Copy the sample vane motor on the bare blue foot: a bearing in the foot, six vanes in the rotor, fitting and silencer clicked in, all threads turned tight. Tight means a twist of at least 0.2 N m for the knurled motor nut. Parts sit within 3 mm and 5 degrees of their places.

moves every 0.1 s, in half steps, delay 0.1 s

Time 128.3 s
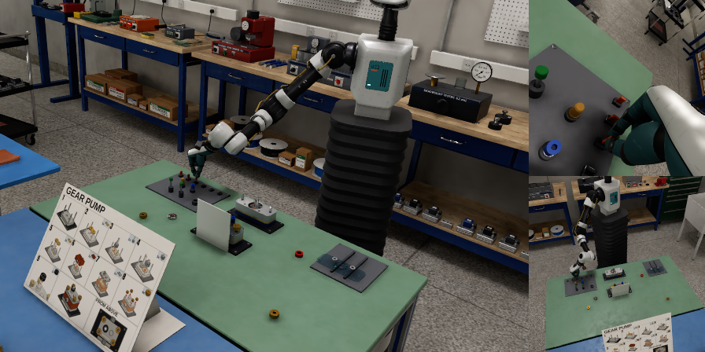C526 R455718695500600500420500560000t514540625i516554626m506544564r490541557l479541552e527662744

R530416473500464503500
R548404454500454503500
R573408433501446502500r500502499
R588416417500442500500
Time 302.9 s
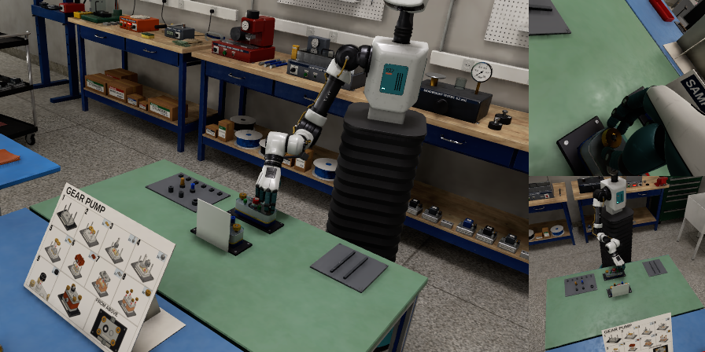C526 R527711627500600500483500401023t515528625i524566625m506566625r490540566l478539559e562676723

R504496499499530498500i500495500m500495500
R504498499500540500500t501508498i499497499m500498499
R503498500501542502500t503522493i498493497m500493496r500501498l501501498
R501498502501542502500t504534487i497488495m500488493r500500497
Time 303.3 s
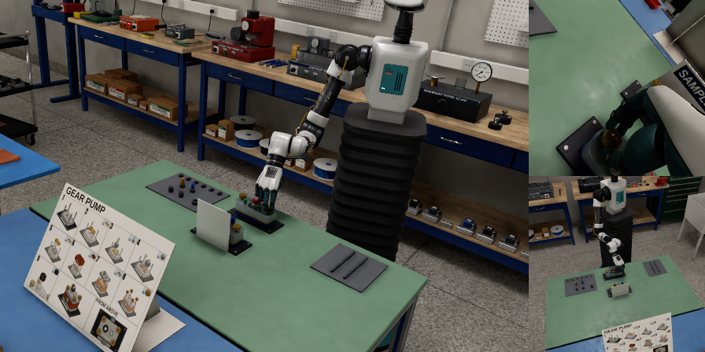C526 R527711627501600500468500405020t514527625i524563626m506563626r490540566l478539559e566677722

R501496502500542500500t506534486i498486495m499485493l501501497
R500496500498542501500r500500497
R499496498500542503500m499484493r500500497l500500498
R499496498501542502500t509532486l500500498
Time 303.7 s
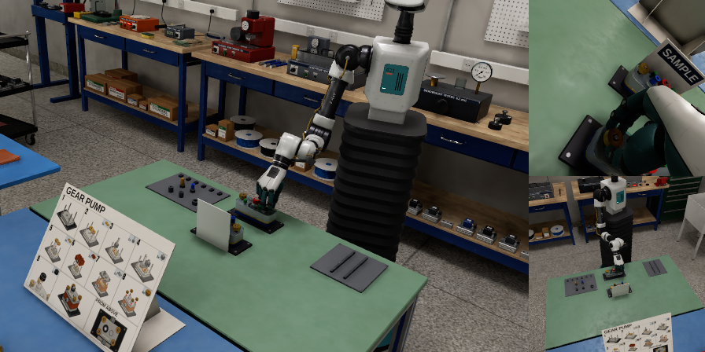C526 R527711627501600499443500418016t511531624i525562625m505564625r490540563l479540556e573679719

R500496500500542500500i496487495r500500497l500500498
R500496500500542500500
R500496500501542502500t511532486r500501497l500501498
R500496500501544502500
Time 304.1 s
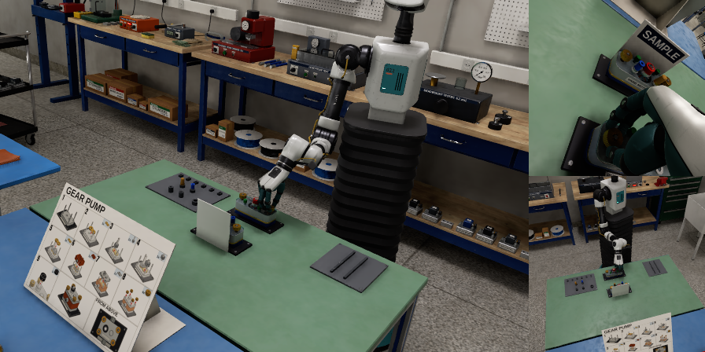C526 R527711627500600499423500436016t510531624i525562625m506563625r491540559l479540554e579679715

R500496500501542502500t513532486i497486495l500501498
R500496500500528500500t514532486r499501499l500501498
hold
hold
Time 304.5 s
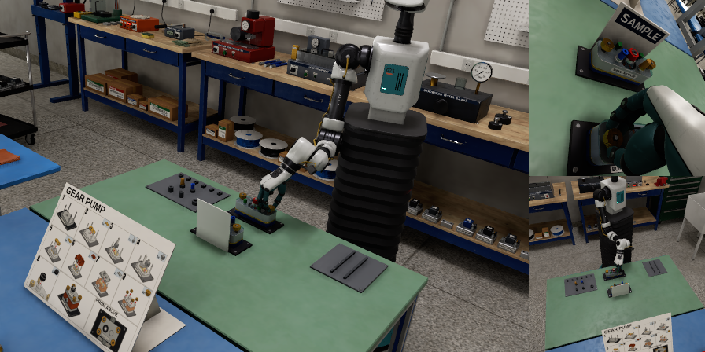C526 R527711627500600500409500458016t509531623i524561625m506563625r490541557l478541552e583679709

Rt516532486m499484493r500501499
hold
Rt509517495i498493498m500492497
Rt499500500i500499500m501500500r500499501
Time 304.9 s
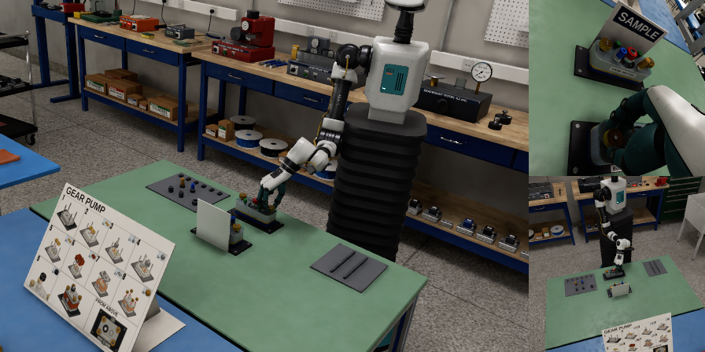C526 R527711627500600499409500458015t509531624i525561625m505563625r490542556l478542551e583678709

Rt499498500i500502500m501502500
Rt500496500i500504500m500504500
R501496502t503494500i500507500m500507500r500499502l500499501
Rt506494500i499507500m500505500l501497503
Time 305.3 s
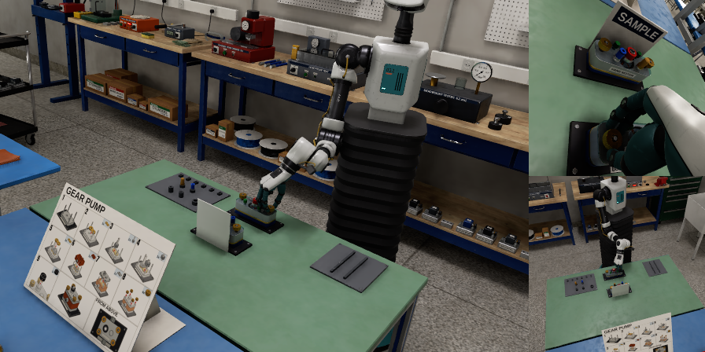C526 R527711627500600500409500458021t508528624i525563625m506565625r490541557l478542551e583678709

Rt505497500i499504500r500499506l501498505
Rt504500500l500499503
R503498500500480500500m500501501r500500503l500500502
R501498502500446500500r500500502l500500502
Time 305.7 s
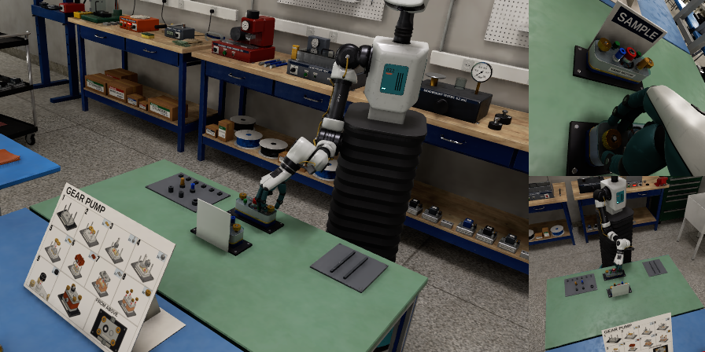C526 R527711627500600500409500459031t513523624i524570625m506569625r490540562l479539555e583678709

R501498502500418500500r500500502
R501496502500404500500m500499500
R503496500500402500500r500500502l500500502
R503494500498400501500
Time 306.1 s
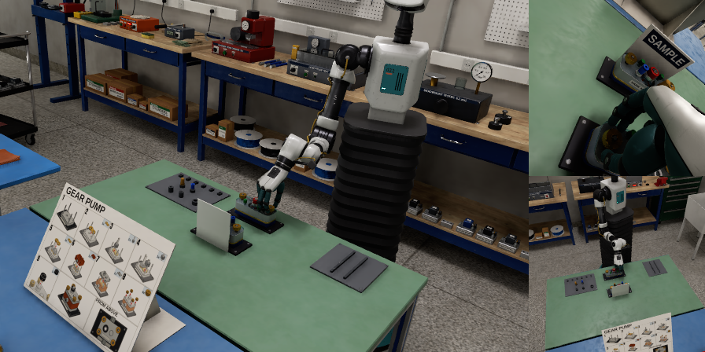C526 R527711627500600500436500423031t514524624i524570625m506570626r490540564l478539557e575679717

R503496500497420500500
R503494500497454500500l501500501
hold
hold
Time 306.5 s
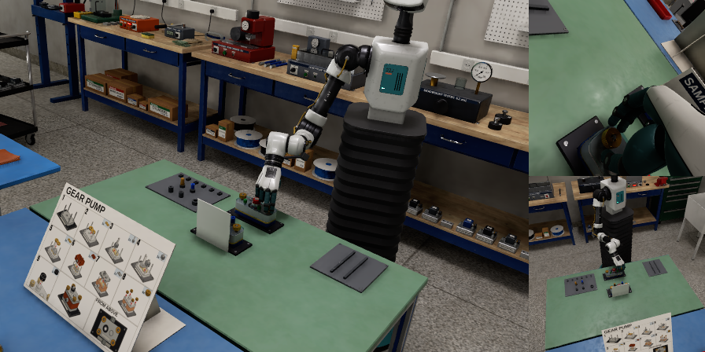C526 R527711627500600500483500402030t514524624i524570625m506569626r490540566l478539559e562676723

hold
R503498500502500499500t501504501i500497501m500494500
hold
Ri500496500
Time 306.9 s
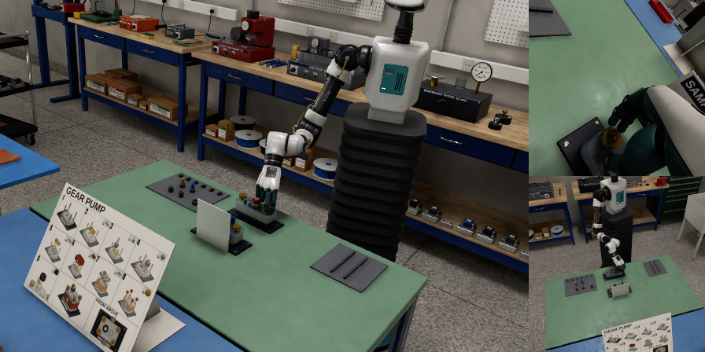C526 R527711627500600500483500401029t515525624i524569625m506568626r490540566l479539559e562676723

R503498500500502500500t500505500i500494500m500494500
R503496500500514500500t500501500i500494500m500499500
R503496500500526500500i500495500
R503498500500534500500t501509498i499497499m500495498
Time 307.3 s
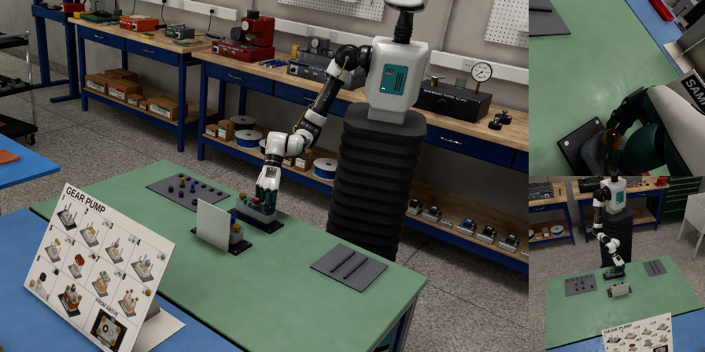C526 R527711627500600500481500402021t515528625i524564626m506564626r490540566l479539559e563676723

R503498500501536502500t502523493i498491497m500488495r500501498l500500498
R503498500501536502500t504529489i498488495m499485493r500500497
R503496500501536502500l500500497
R500496500500536500500t506530488i498487495m499483492r500500497
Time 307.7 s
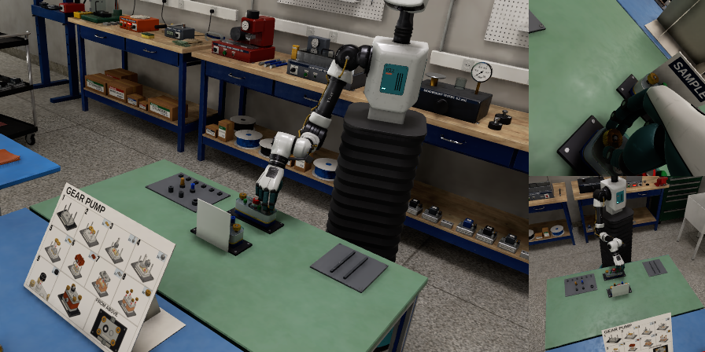C526 R527711627500600500459500409018t513530624i524562625m507563626r490540564l479539558e569678721

R500496500500538500500t508533486i497486494m499481491r500500497l501501498
R500496500500538500500t510536484i497485494m499480490r500500497l501501498
R501496502501536502500r500500497l500501498
R501496502501526502500l500500498
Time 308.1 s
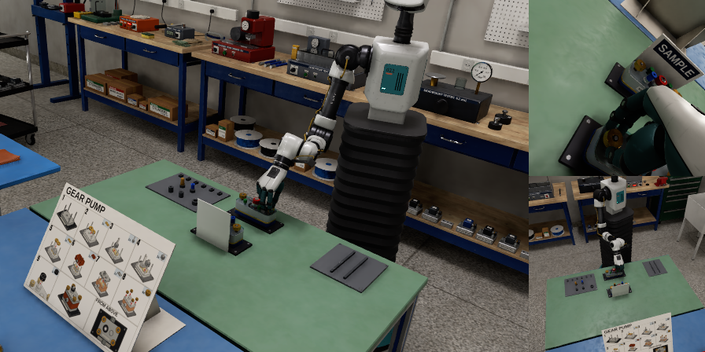C526 R527711627501600500438501422016t510531624i525561625m505563625r490540561l479540555e575679718

R501496502501520502500t513535484i496485494r500501497l500500498
R500496500500514500500
R501496502500514500500t515535483l500501498
R501496502500512500500t516535483r499501499
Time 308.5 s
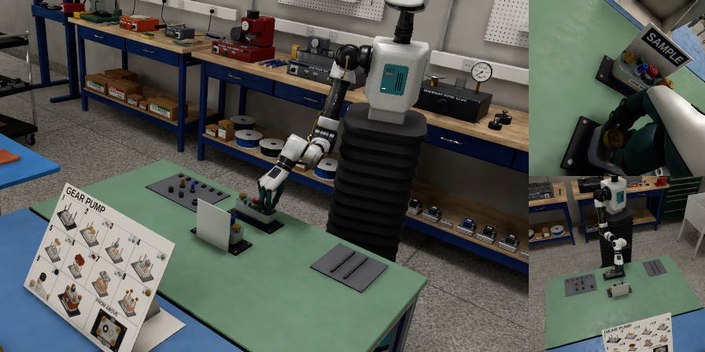C526 R527711627500600500428501431015t509531624i525560625m506563625r491541558l479540553e578679715

R501496502500512500500
hold
R501496502501506502500t517535483i496484493m499480490r500501499
hold
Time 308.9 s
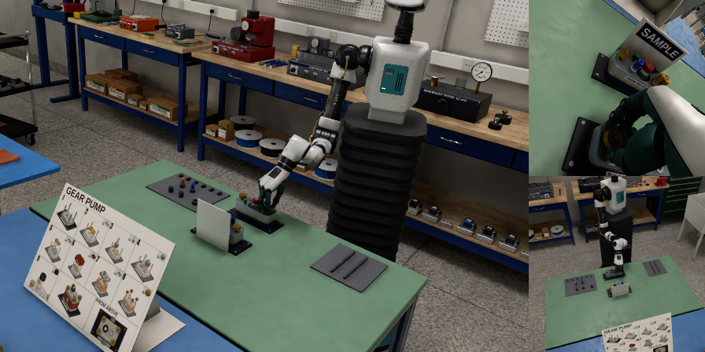C526 R527711627501600500423501436015t509532623i525560625m506563625r490542557l478541551e579679714

Rt518535483r500501499
Rt518535483i494482493m503484492r500501499
R502494499t510518494i497491497m502491496
Rt499500500i500499500m500501500r500499500
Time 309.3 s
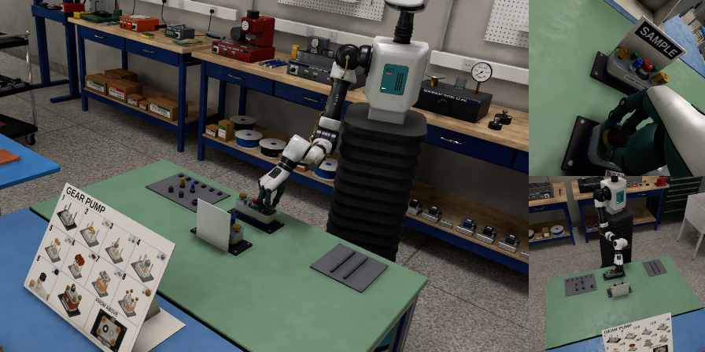C526 R527711628500600501422500437013t510532623i526561625m503560625r490542556l478541551e579679714

R503492498t498498500i501501499m498502500r500499500
Rt499496500i500503500m499505500
R502490499t502493500i500507500m500508500r500499502l500499501
R503488500t505494500i498507500m502508500r500499504l501497503
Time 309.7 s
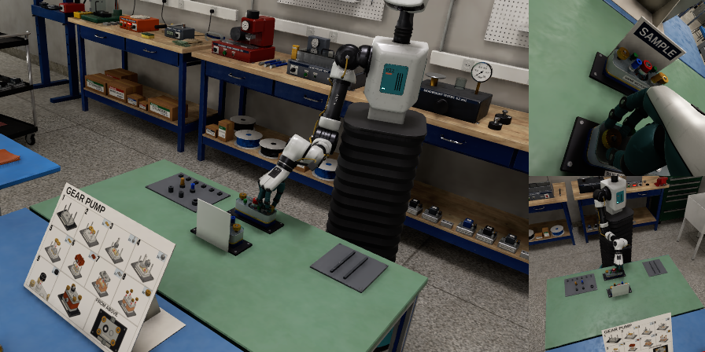C526 R527711627500600500422500437019t509529624i527563625m502563625r490542556l478541551e579679714

R501482502t505496500i498504500m503504500l500498505
R501478502t504499500i498501500r500499506
R503480500t502501500m502500500l500500503
R503486500i499500500r500500504
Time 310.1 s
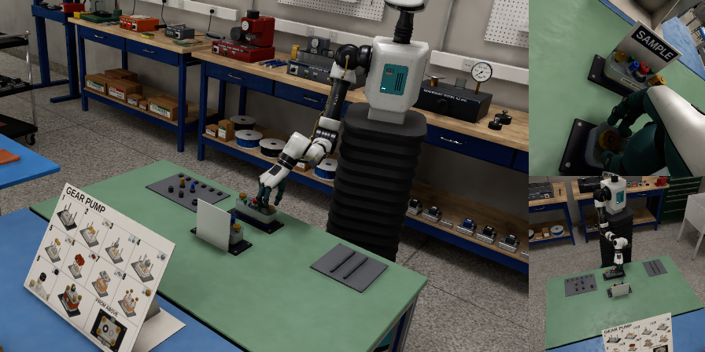C526 R527708627500600500422500437031t514523624i525569625m505569625r490540561l478539555e579679713

Rr500500502l501500502
Rr500500502
Rl500500502
Rt500500501
Rt500496502i499505502m500496498l500500501
Rt500485503i497517503m499484487
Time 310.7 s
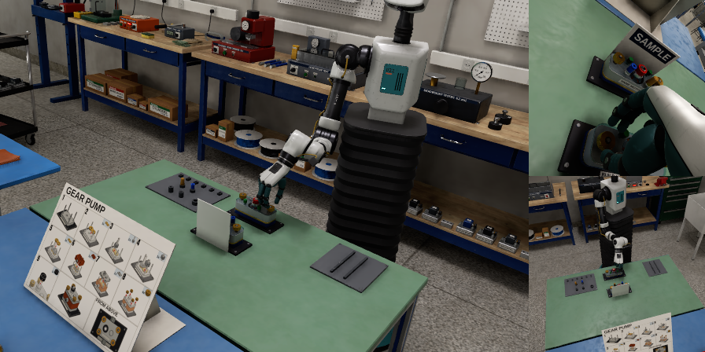C526 R527707627500600501422500437030t515524624i524569625m506570625r490540566l478539559e579679713

Rt500473501i495527501m499474468
Rt501470497i494529497m500480462
Rt501478496i494520496m501491469
Rm501499480
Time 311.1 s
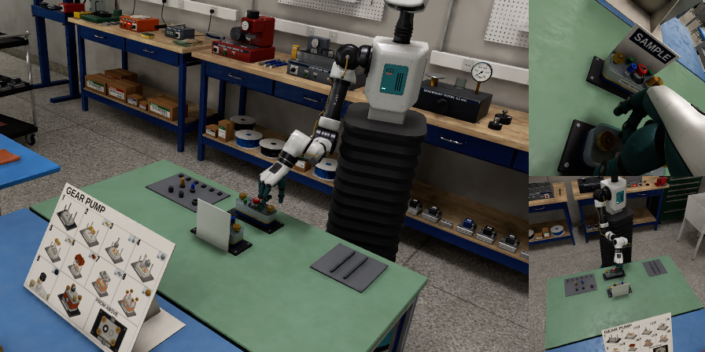C526 R527707627500600501422500437056t515499626i519596627m505545595r490540566l479539559e579679713

hold
Rm500500494
Rm500500498
hold
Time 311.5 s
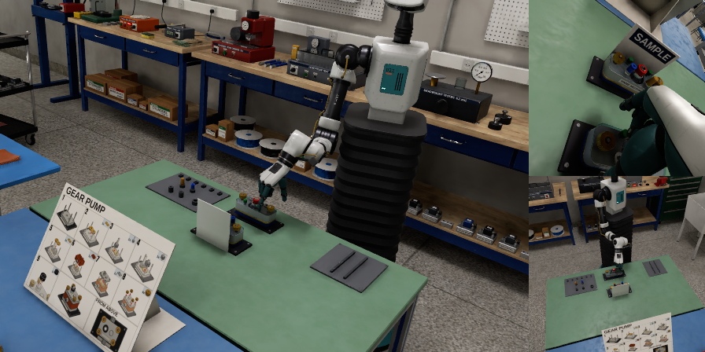C526 R527707627500600501422500437071t515488623i515604624m506544575r490540566l479539559e579679713

R495492506t500515501i500490501
R476482518t500517501i500488501
R451474535i500487501
R428472550t499512500i499489500
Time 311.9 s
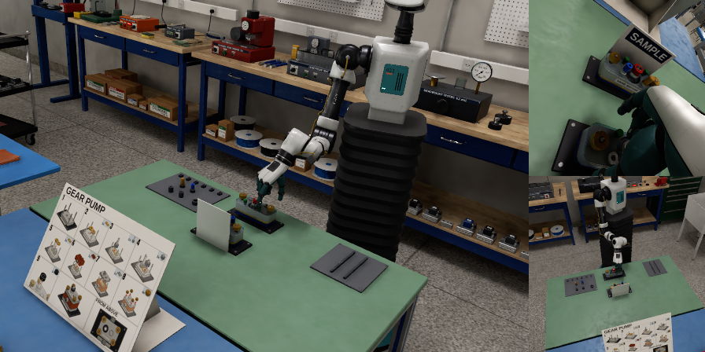C526 R524705629500600500422500437051t516502624i515593626m506544574r490540566l479539559e577679714

R410476564t499515500i499489500
R398478571499502498500t500515500i500490499
R391484578t500512500i500490500
R387488579t500509500i500488500
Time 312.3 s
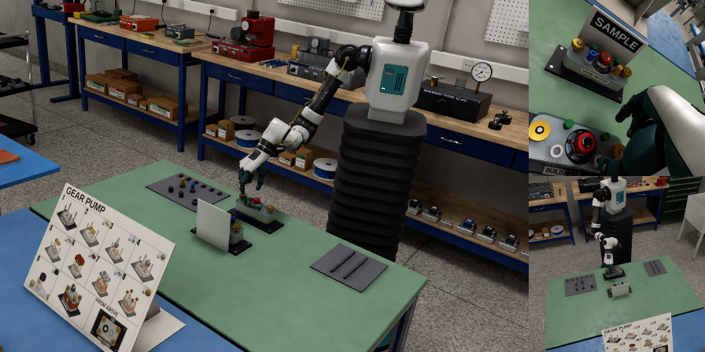C526 R506701641501600500422501438029t515518624i515580625m506544574r490540566l479539559e558674726

R388494578t500508500i500488500
R388500578t500501499i500496499
R388506578498502501500t501513497i502485497m500500498r500501498l500501499
R388510578t500501500i500496500m500499500r500500501l500500501
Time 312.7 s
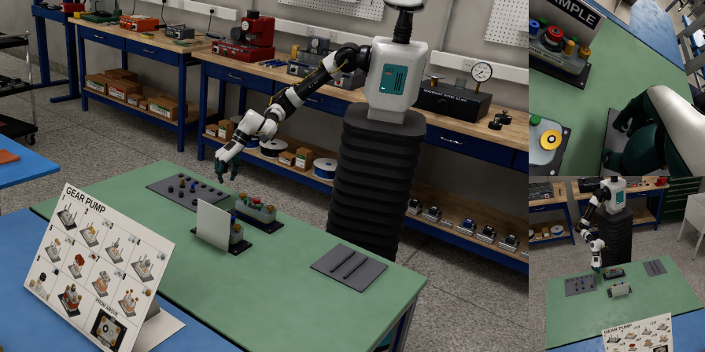C526 R484701656501600500422501438016t515525624i515570625m506544574r490540566l479539559e535658745

R392516576t501514497i502485497m500500498r500500499l500500499
R398524571t500496501i499504501m500500501r500500501l500500501
R411532561t500496501
R429536549501502502500
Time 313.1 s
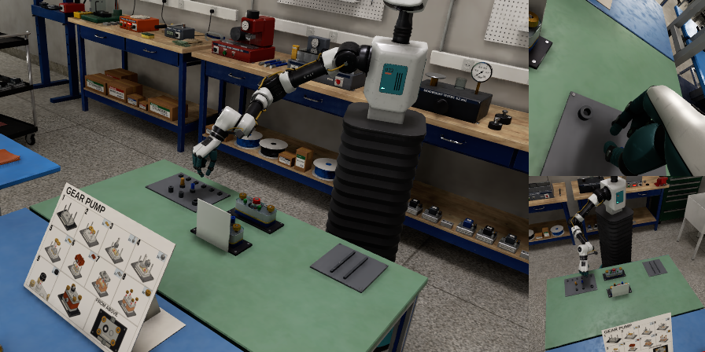C526 R463706671501600499421500439005t516532623i516561624m506543573r490540565l478539559e525642754

R451540535
R473542521
R489536509
R498520504
